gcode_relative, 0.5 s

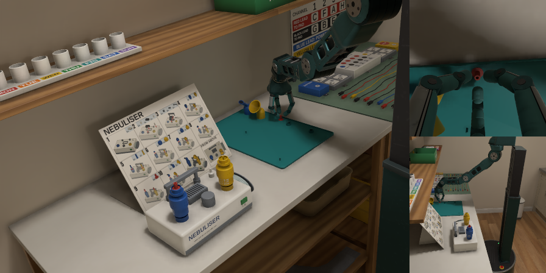R 636 -151 38, 0 0 -100, -92 40 0, 22, tips 0 -19 153, 16 9 152, -16 9 152. Base. Camera -641 886 827, 78 -41 -47, -52 -84 -13

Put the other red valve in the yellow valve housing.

G91 G1 X-0.3 Y0.0 Z-11.5 A0.0 B0.1 C-0.1 S8.0
M100 (thumb) 0.0 8.4 0.1
M100 (index) -5.4 -3.2 0.1
M100 (middle) 6.4 -3.8 0.1
